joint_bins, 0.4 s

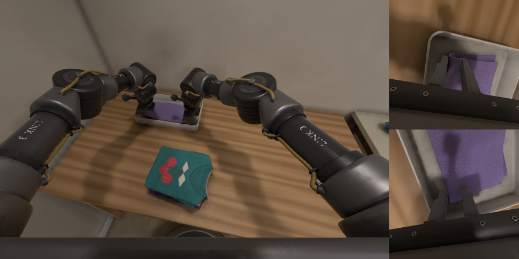R joints 82 -12 -114 39 -55 5 -112, 670 32 43, 25 13 -96, 95 -21 22, 26. L joints 83 9 -113 44 -65 -11 28, 714 264 42, 28 27 -92, 95 -22 23, 24. Torso joints 734. Base. Head 0 52. Camera 126 0 652, 61 0 -79, 0 -100 0

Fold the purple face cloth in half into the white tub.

142 133 137 143 115 131 134 84 141 133 135 141 111 129 132 79 128 128 128 128 128 128
